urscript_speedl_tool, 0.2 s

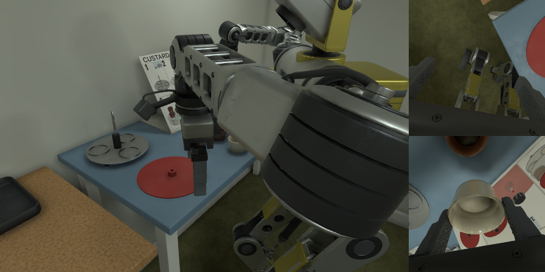R 76 318 1039, -5 97 23, -98 0 -21, 67. L -17 292 426, 0 100 0, -14 0 99, 110. Base. Camera 463, 0 46 89, 100 0 0

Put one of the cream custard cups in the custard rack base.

speedl(in_tool([0.114, 0.164, -0.031, -0.09, -0.02, -0.45]), a=5) # right
rq_move(109) # right
speedl(in_tool([0.000, 0.000, 0.000, 0.00, 0.00, 0.00]), a=5) # left
rq_move(0) # left
set_base([0.000, 0.000, 0.00])
